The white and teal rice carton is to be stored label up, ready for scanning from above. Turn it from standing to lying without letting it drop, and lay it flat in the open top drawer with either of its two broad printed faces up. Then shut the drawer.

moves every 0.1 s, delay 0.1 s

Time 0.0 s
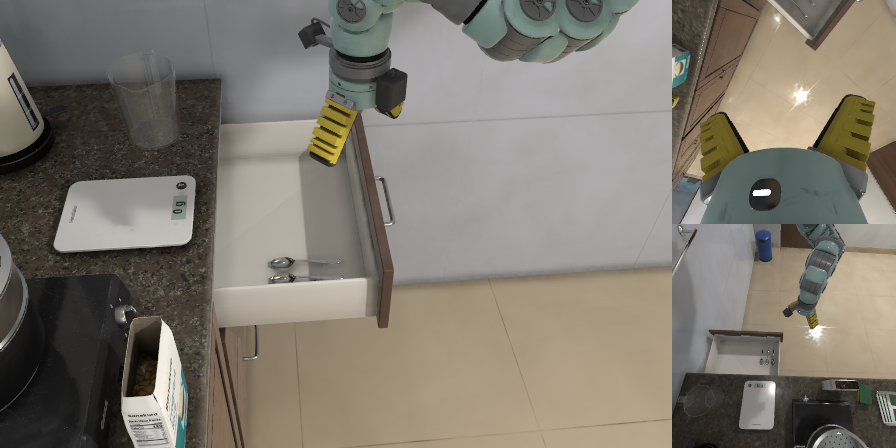C545 R504627414499600500564501577087e542580401

hold
R495501500502496503500e502498497
R488503500505490508500e506495492
R480503497508483514500e511493489
R473502494510477520500e516499493
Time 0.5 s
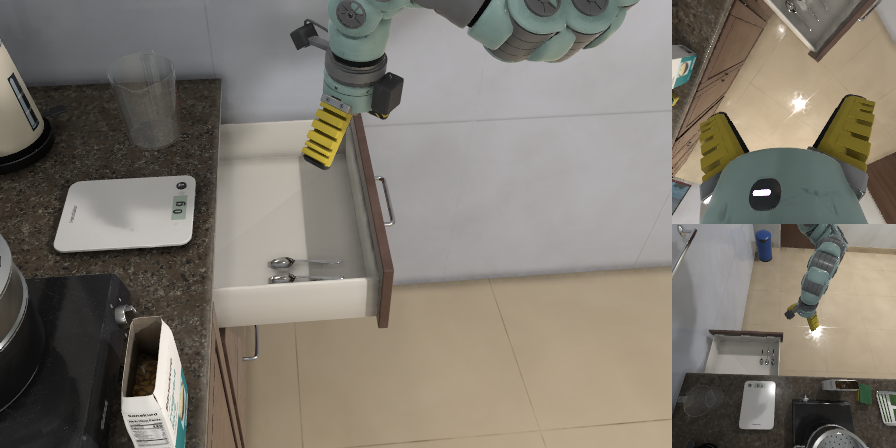C545 R500627414491600504556501583087e542579399

R469500489511474523500
R468497486512473524500
R469493484512473525500
R471491483512473525500
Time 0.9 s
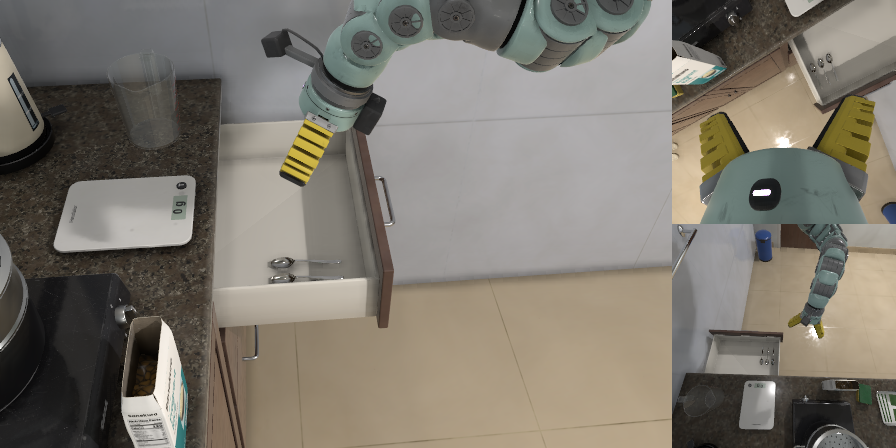C545 R488627411462592511526500597087e549581398

R473490484513474526500
R474487485514475526500
R476485486515476526500
R477484487516477526500
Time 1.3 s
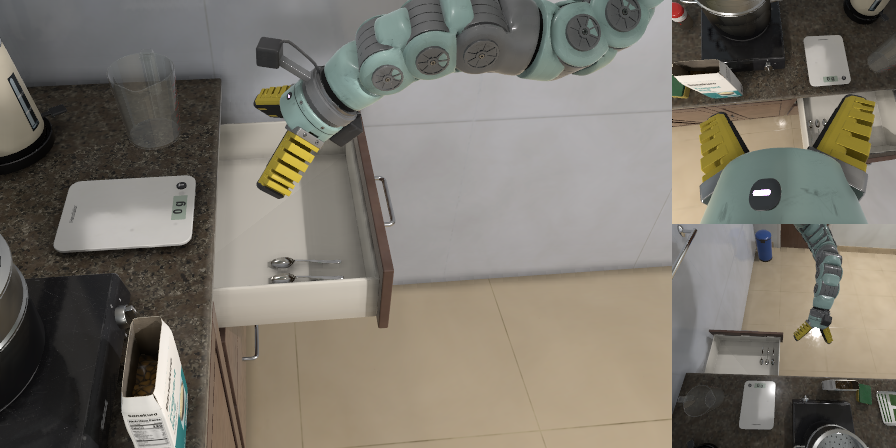C545 R476623404428570506491483598087e555588403

R478483488517478526500
R479482487517478526500
R481481487519479526500
R482480488521480525500
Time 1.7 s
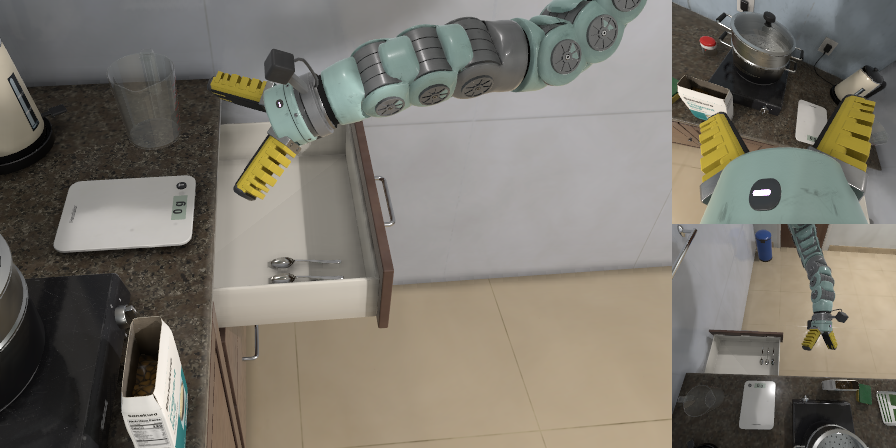C545 R466615398408538492473452583087e555597413

R483482488523481523500
R483481489524482523500
R483481490525483522500
R483480491527485522500
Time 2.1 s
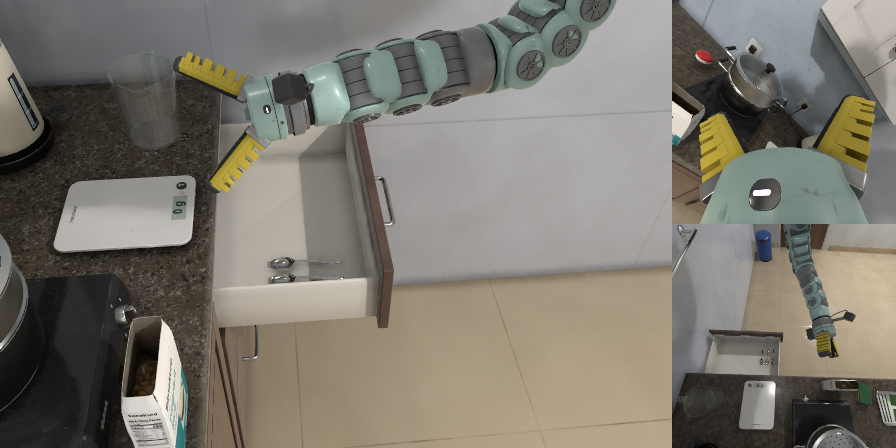C545 R458606392404508471479416549087e548601421

R485480492527486523500
R487482491527485523500
R488483492526485523500
R490483493525485524500
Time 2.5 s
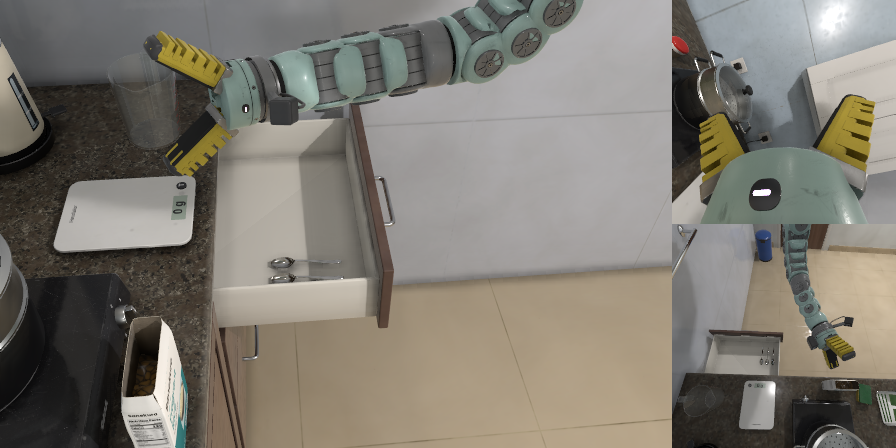C545 R452597388413491452505401510087e538602426

R492485493524484525500
R491485494523483526500
R491486495522483526500
R492486494521483527500
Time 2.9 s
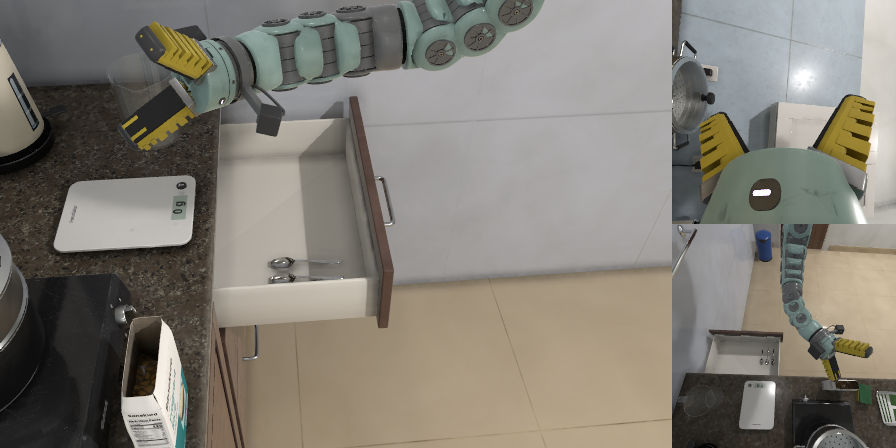C545 R448591385432482429542411481087e526600430

R493487494521483527500
R493489495521483527500
R493492495521483527500
R493492495520482527500
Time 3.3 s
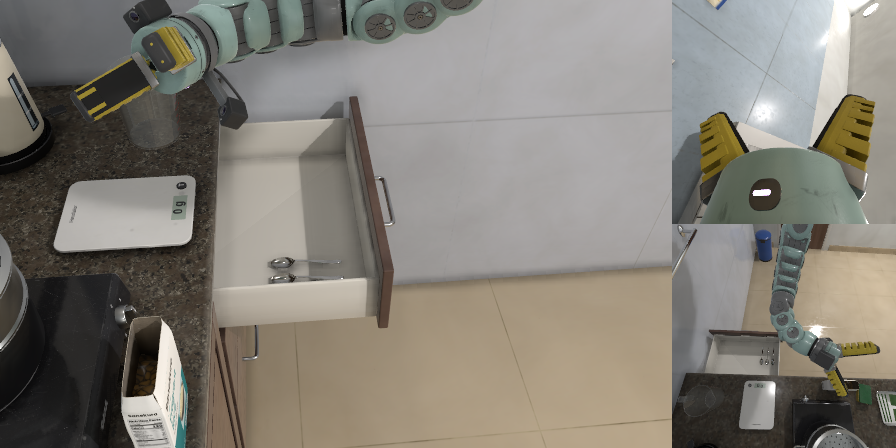C545 R445586382459485410578443474087e510594435

R495491495520482526500
R496489496520481526500
R497490497516482524500
R498489499511485519500
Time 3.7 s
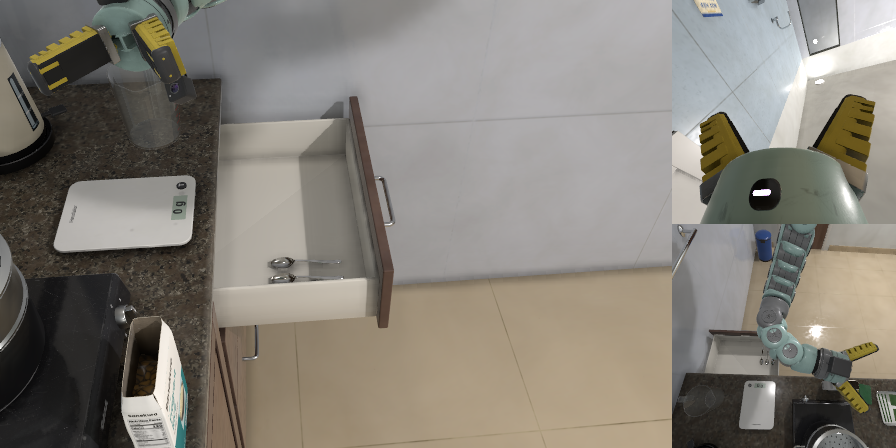C545 R443582380487501401598485487087e493581438

R500492500507490511500
R500497500504496505500
hold
R501501500
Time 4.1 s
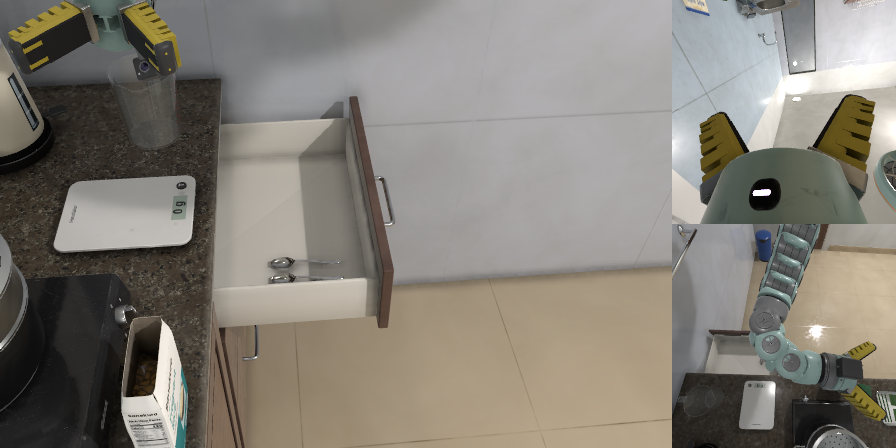C545 R443580380498509400600501498087e485571437

hold
R500500500
R500503500e500505501
R500507500e500509501
R500511500e500512501
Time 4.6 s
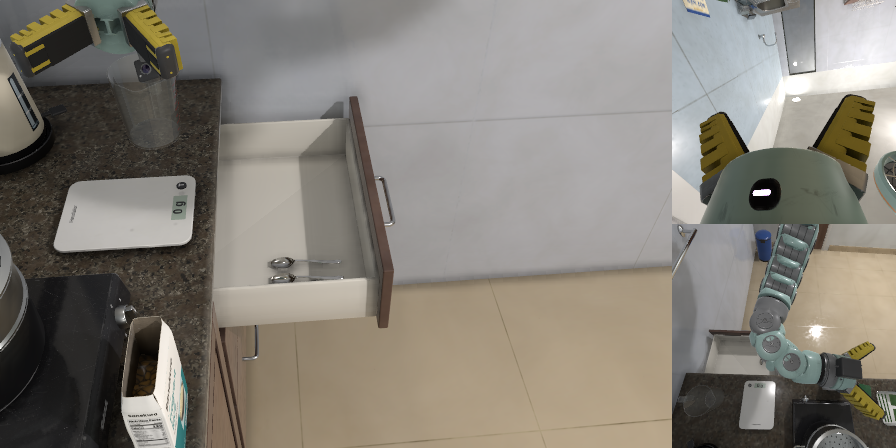C545 R443581380498509400600500498087e485572437

R500513500e500514500
R500516501e500517500
R500519499e500520500
R500522500e500521500
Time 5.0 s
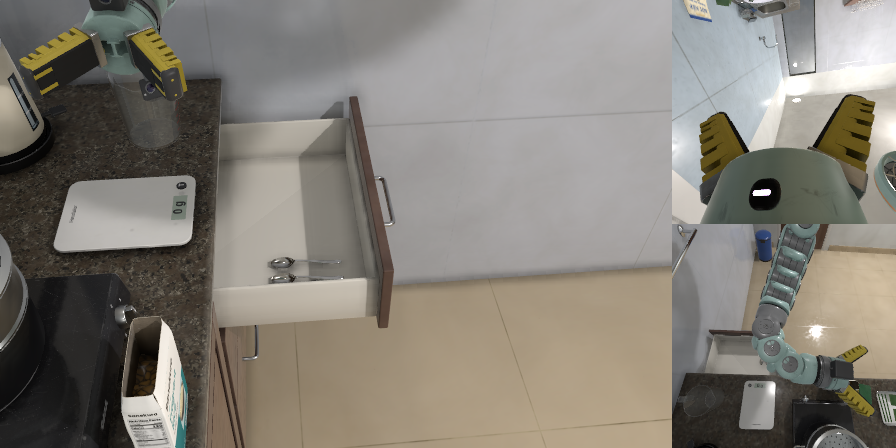C545 R443588380498509400600500498087e485578437

R500525500e500522500
R500527500e500522499
R500524501e500522500
R500523500e500522500
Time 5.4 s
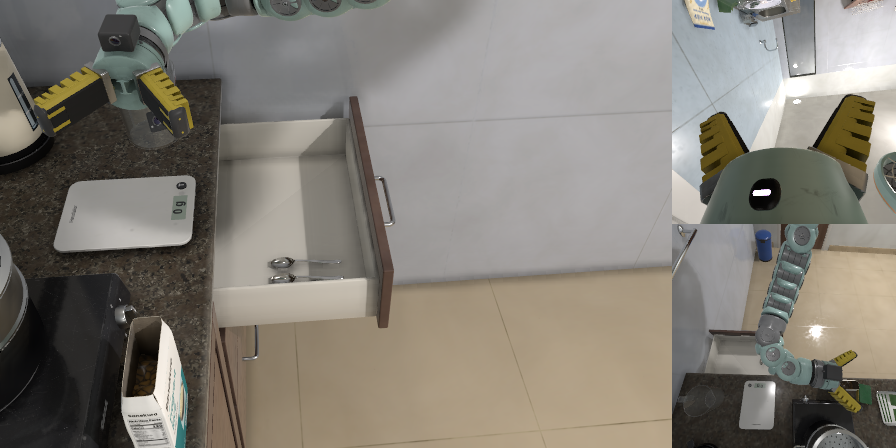C545 R443599380498509400600500498087e485588437

R500522500e500522500
R500521500e500522500
R500522500e500522500
R500521500e500522500
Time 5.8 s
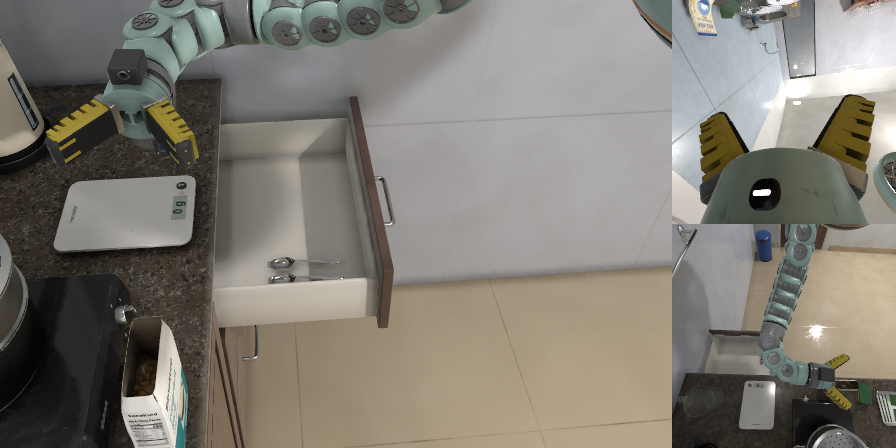C545 R443608380498509400600500498087e485597437

R500521500e500522500
R500522500e500522500
R500523500e500522500
R500521500e500522500
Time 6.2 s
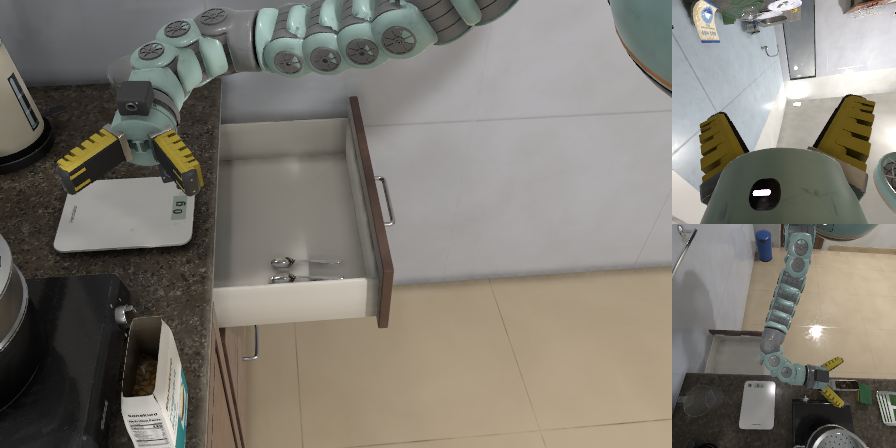C545 R443617380498509400600500498087e485607437

R500522500e500522500
R500523499e500522500
R500520500e500521500
R500520501e500521500
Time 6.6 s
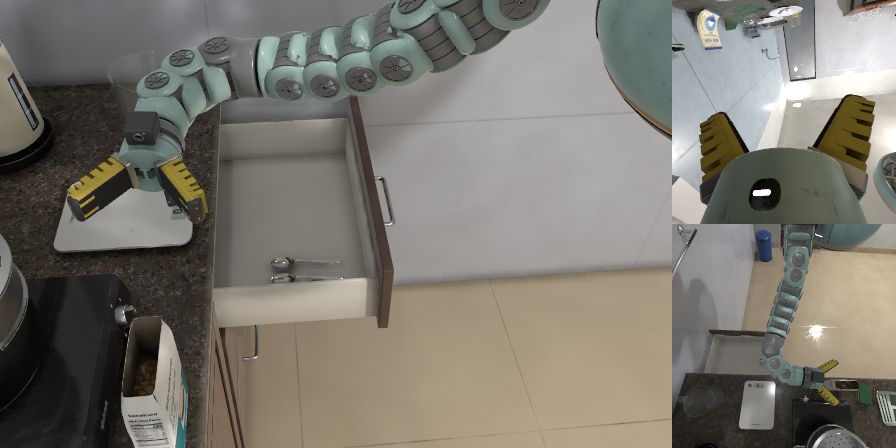C545 R443628380498509400600500498087e484617437

R500522500e500522500
R500524500e500523500
R500522500e500523500
R500521500e500523500
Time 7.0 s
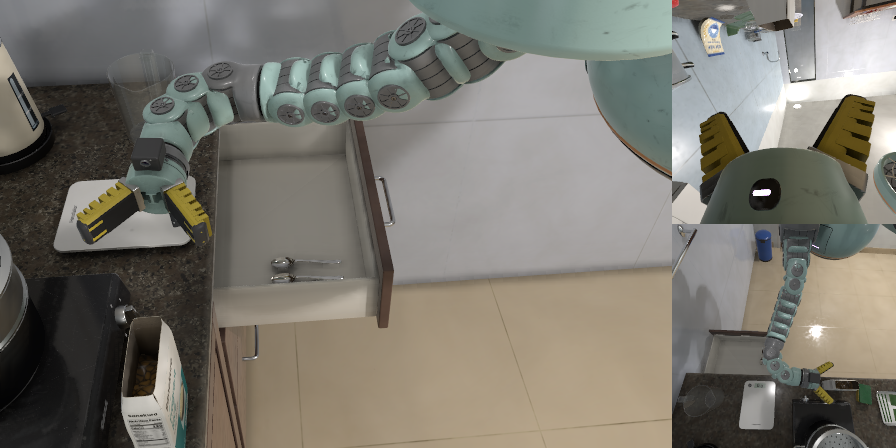C545 R443637380498509400600500498087e484626437

R500522500e500522500
R500522500e500522500
R500522500e500522500
R500523500e500522500
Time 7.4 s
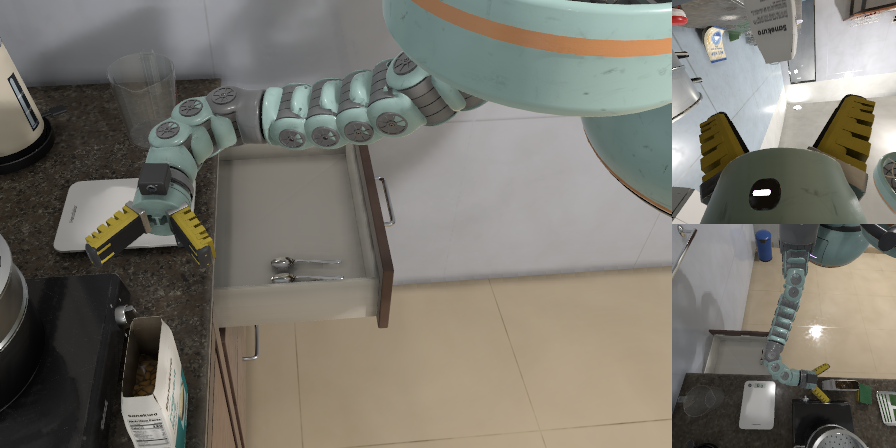C545 R443647380498509400600500498087e485636437

R500522500e500522500
R500522500e500522500
R500521500e500522500
R500522500e500522500
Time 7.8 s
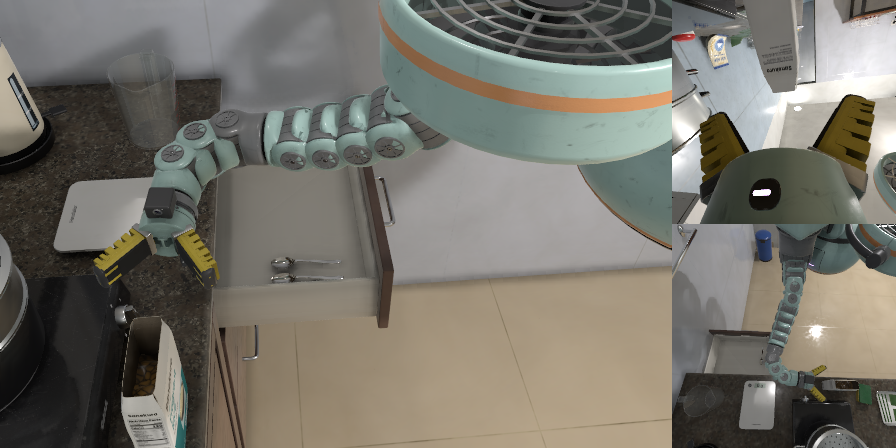C545 R443656380498509400600500498087e485645437

R500523500e500522500
R500521500e500522500
R500521500e500522500
R500522500e500522500
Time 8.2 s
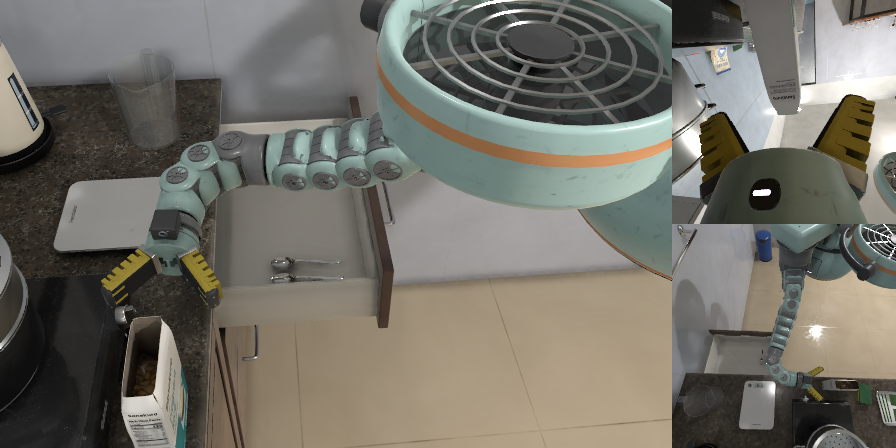C545 R443666380498509400600500498087e485655437

R500520500e500522500
R500517500e501522501
R500514500e501518501
R500510500e500512500
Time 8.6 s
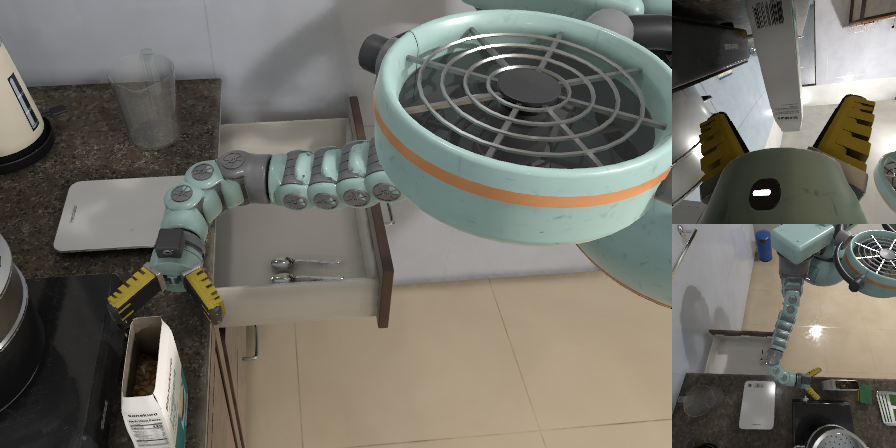C545 R443674380498509400600500498087e485665437

R500506500e500507500
R500503500
hold
hold
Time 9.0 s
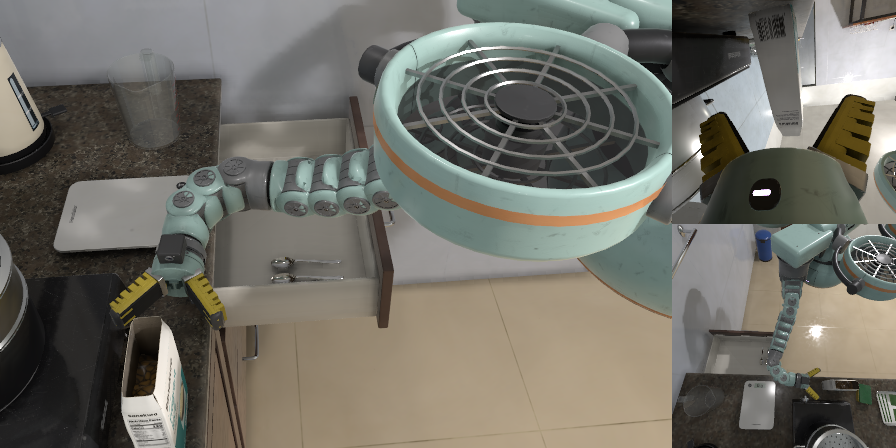C545 R443676380498509400600500498087e485668437

hold
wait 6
R501501491
R501502481
R502502475499500499500
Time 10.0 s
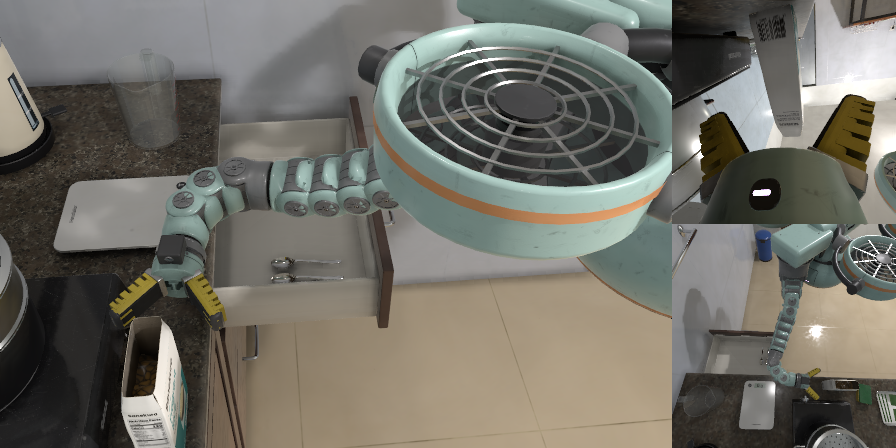C545 R443676379498509400600500498087e485668437

R501502474
R501502474
R501502475
R500502481
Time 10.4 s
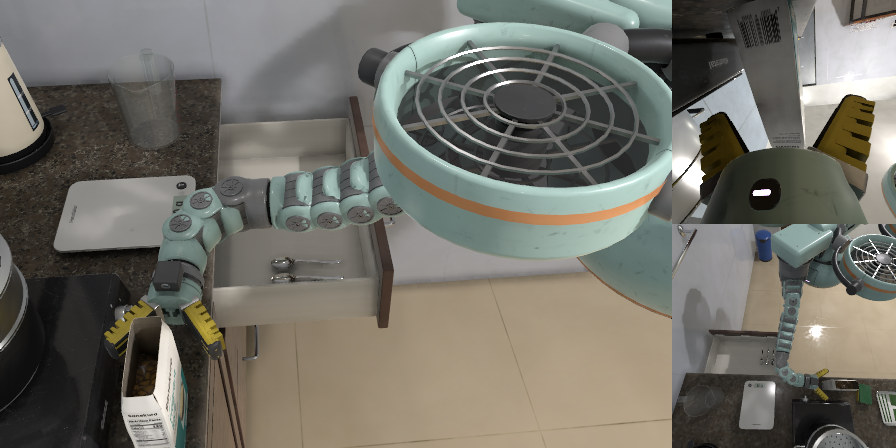C545 R444677368498508400600499498087e485669429

R499501488
R499501495
hold
R501500500
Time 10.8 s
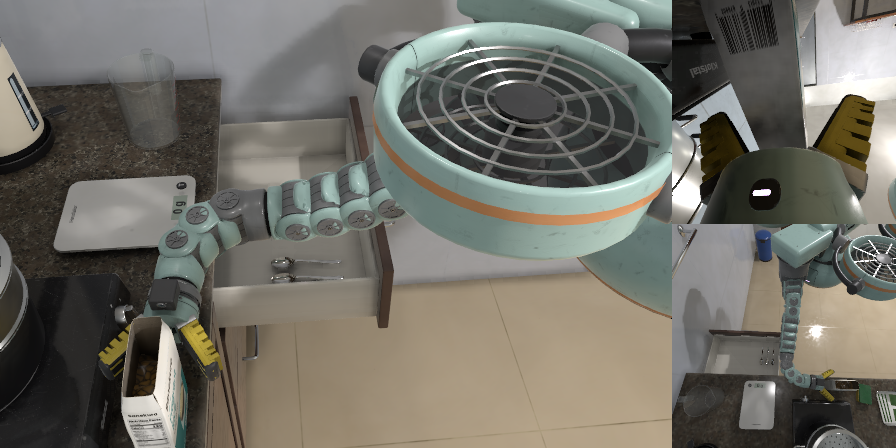C545 R443678362498508400600499498087e484669425

R501500500500500500460
R500500500500500500460
R500500500500500500460
hold
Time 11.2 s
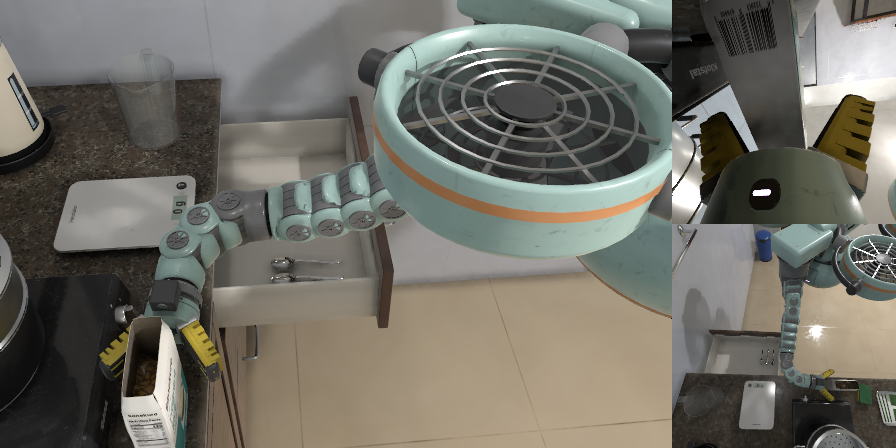C545 R444678362498508400600499498087e484669425

hold
R500500500500500500460
R500500500500500500460
R500500500500500500460
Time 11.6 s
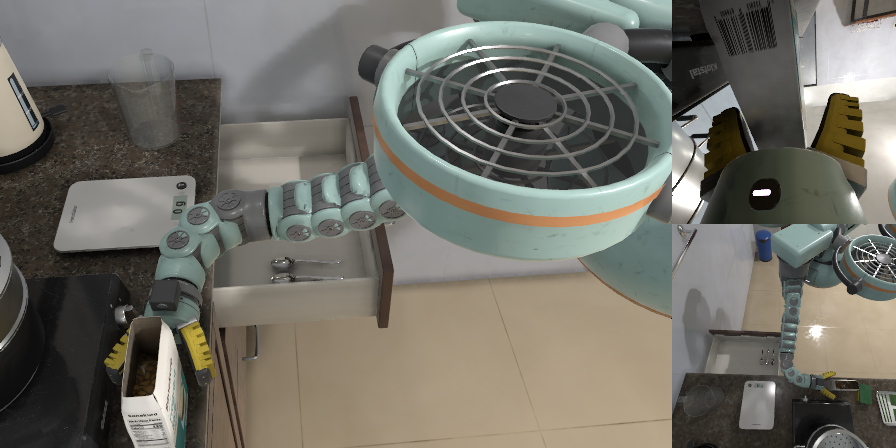C545 R444678362498508400600499498071e484669425

R501500499500500500460
R501500499500500500460
R500501499500500500490
R499501500500500500490
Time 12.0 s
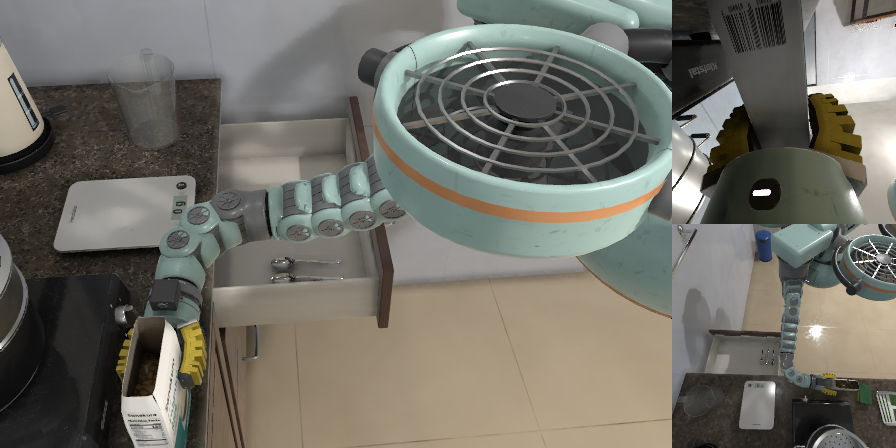C545 R444677362498508400600500498047e484669425

R499501500500500500490
R499501500500500500490
hold
hold
hold
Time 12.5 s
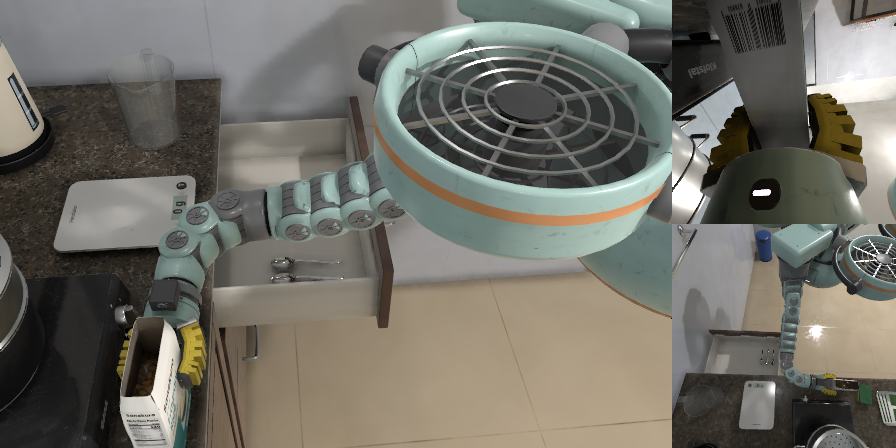C545 R444677362498508400600499498046e484669425

hold
R503492503
R506484506
R506481508499504501500
R504484509498510502500
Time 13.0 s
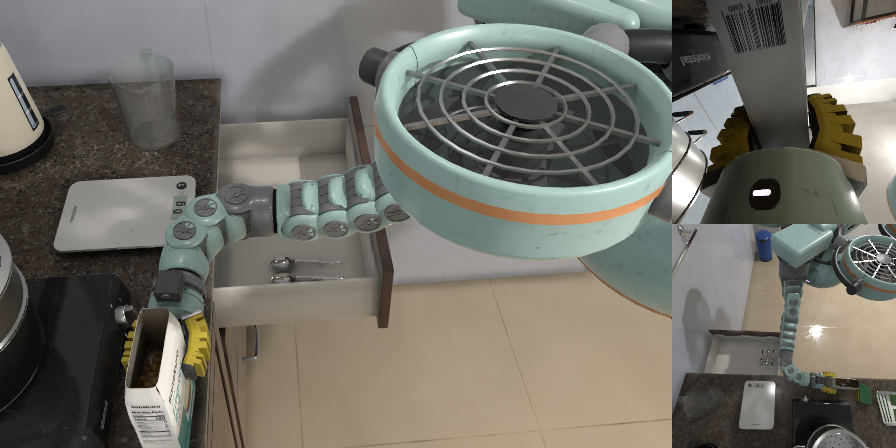C545 R446674364497509400600500497046e486670427

R506487510498513502500e526514516
R508488512496517502500e532513520
R508489514494520503500e536513522
R510491518492523502500
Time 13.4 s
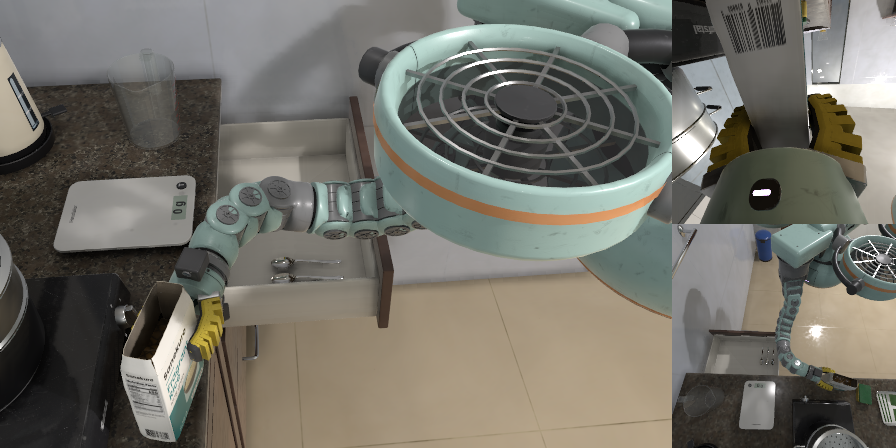C545 R449669369473506404596503473046e497676433

R509491523490525501500
R509490528488525501500
R506488533485524501500
R502488539482522500500
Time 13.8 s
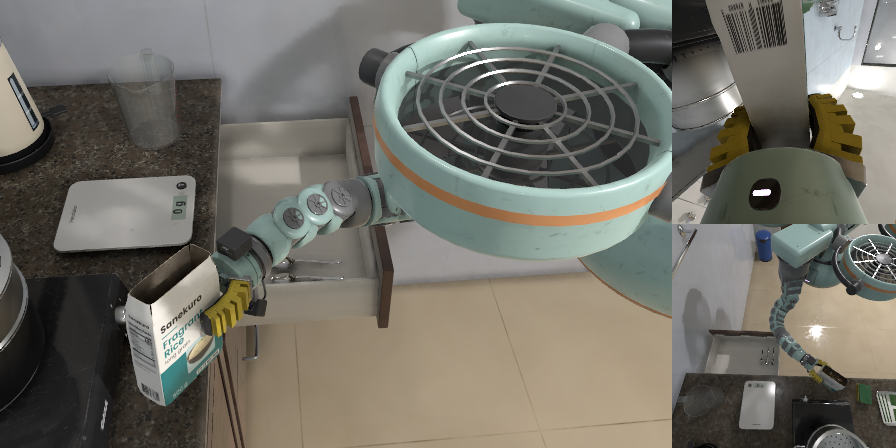C545 R453665377443494418582499443046e515680444

R496488546481521498500
R489490553480521497500
R485491557479519497500
R483494560479518496500
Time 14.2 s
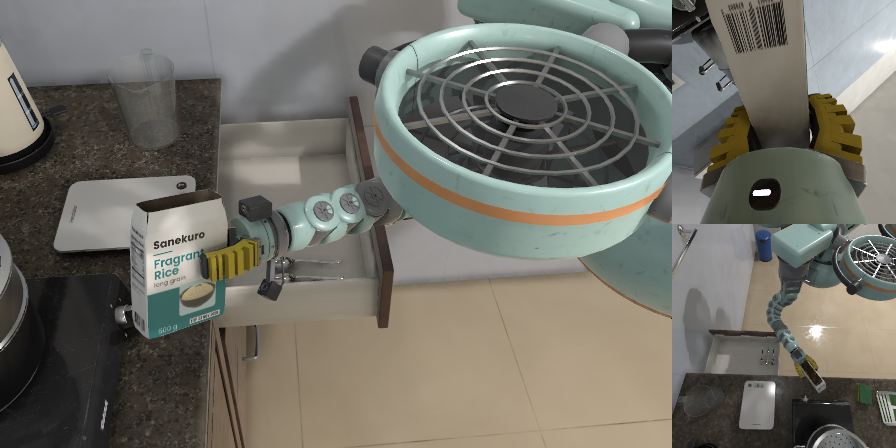C545 R452660399419476447558474423046e527682450

R484496561479518496500
R486498561479518498500
R489500562479520499500
R495502559480521500500
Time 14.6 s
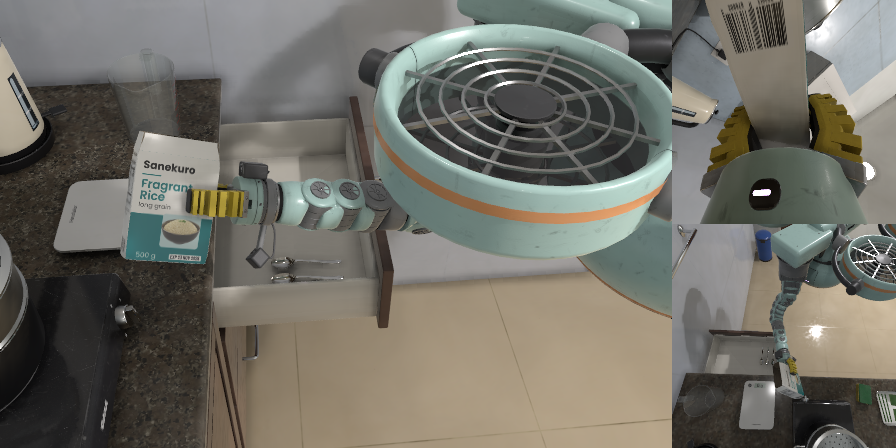C545 R446659426407469480535446423046e533688447

R499504557481521501500
R503506555481521502500
R506508554481522503500e498507474
R511510552482522503500e499503489
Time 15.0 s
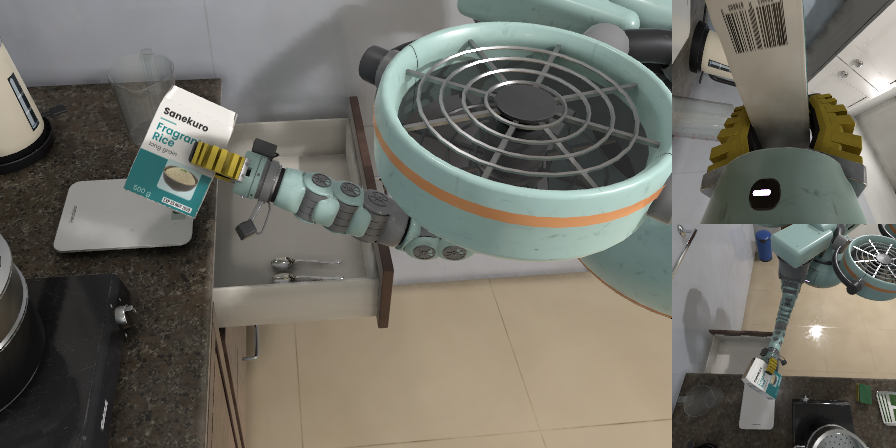C545 R447662451407468520512425435046e534693438

R516510550483522503500
R520513546483523503500
R523516542484524504500
R526519539484524504500
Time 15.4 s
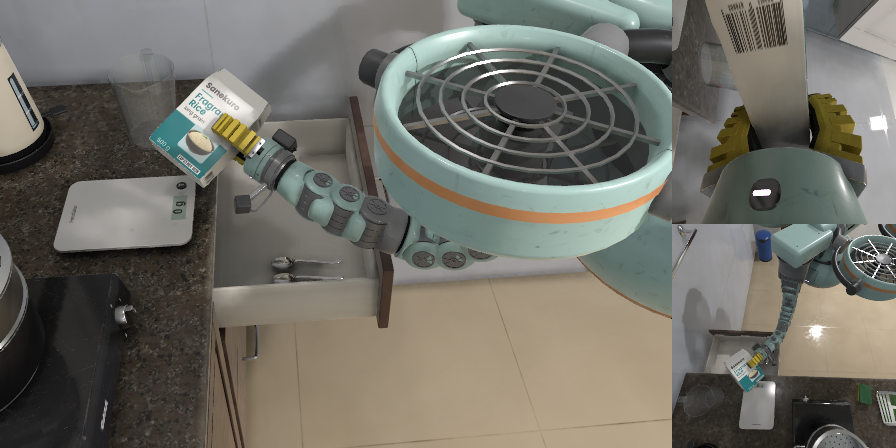C545 R453667470419474553498412453046e534694434

R528522537484524504500
R528525535485524503500
R527529534486524503500
R524534533485524502500
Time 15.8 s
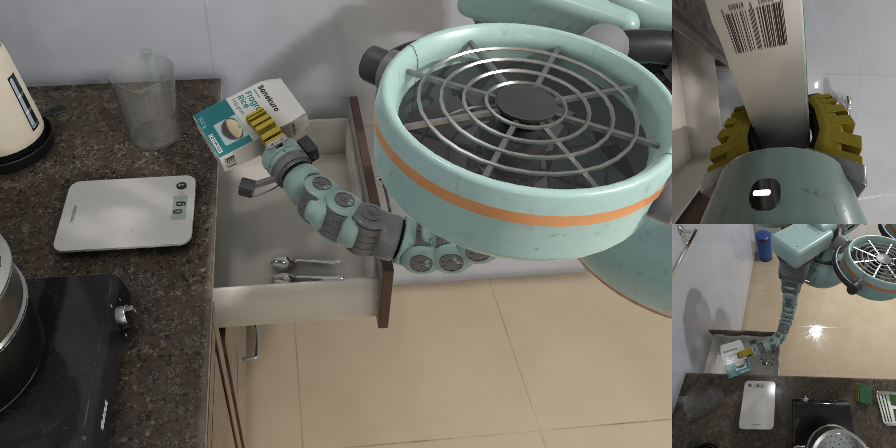C545 R467680488450490586488402481046e533694432

R521538532484523501500
R515543530483520501500
R508548529483517501500
R503551528483513501500
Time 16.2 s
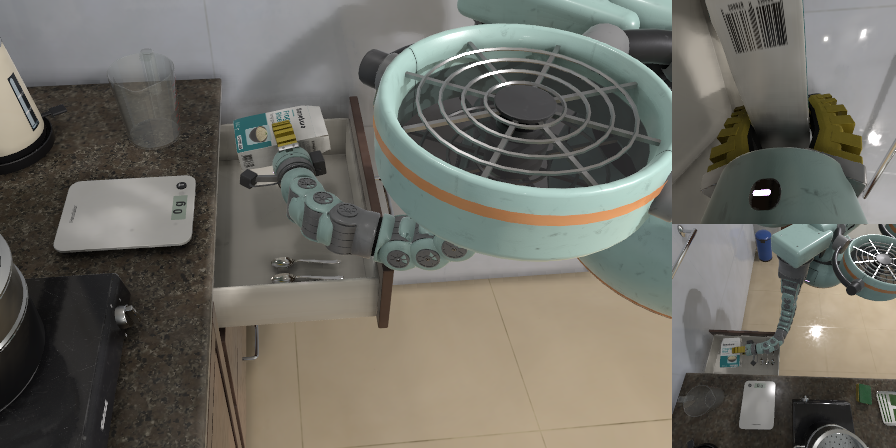C545 R475699502480513597488401510046e525694434

R501551527483509503500
R502548524485506504500
R501541520487503503500
R501531515489502503500
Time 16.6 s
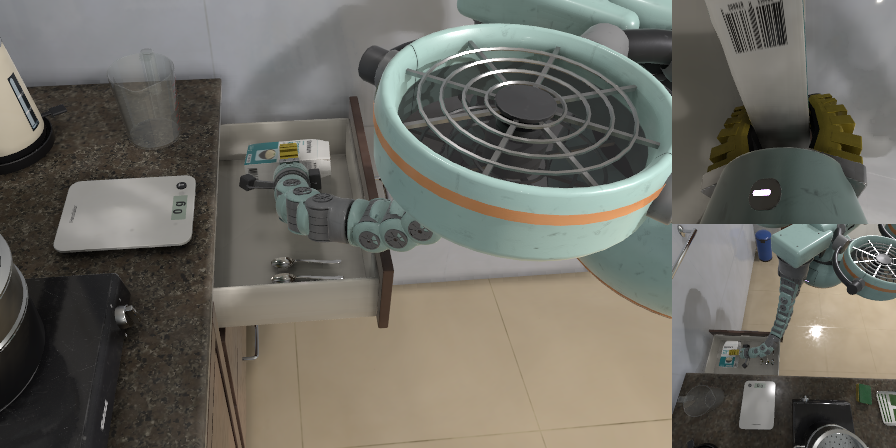C545 R476719512492533594493406533046e515693442

R502522512492502503500
R502511508496501502500
R501502504499500501500
hold
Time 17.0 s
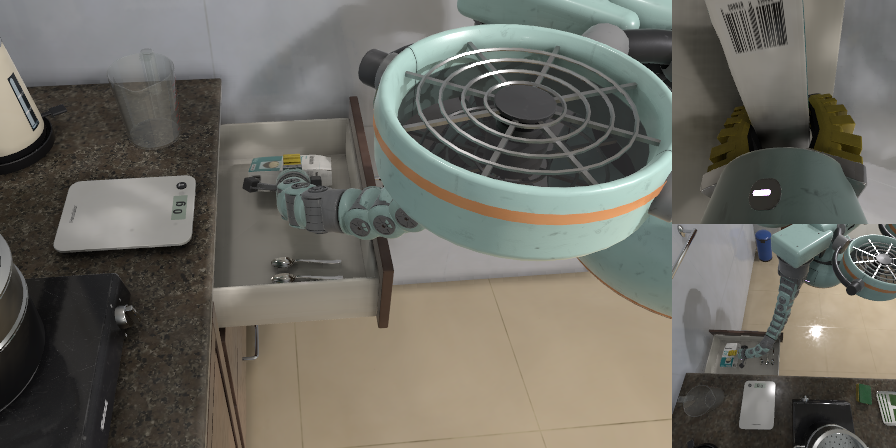C545 R476730517493545589496411545046e512692449

hold
R499498501501500501500
hold
hold
